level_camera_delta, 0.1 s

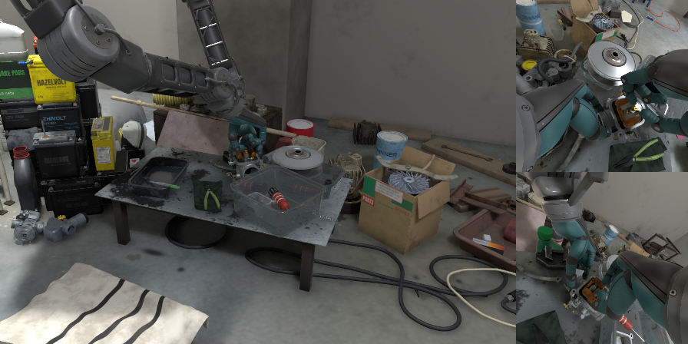R -18 535 1141, 1 100 0, 81 0 59, 4, tips 18 33 106, 18 61 108, 6 44 74, -10 40 66. L -30 580 1189, -25 66 -71, -88 -46 -11, 17, tips 15 -24 125, 15 -69 125, 7 -43 68, -10 -41 61. Base. Camera 639, 1 46 89, 100 -2 0

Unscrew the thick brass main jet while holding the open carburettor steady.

R499499502500482501499t500500500i500500500m500500499r500500499 L500500501500500500485t499496499i500503499m500500500r500500500
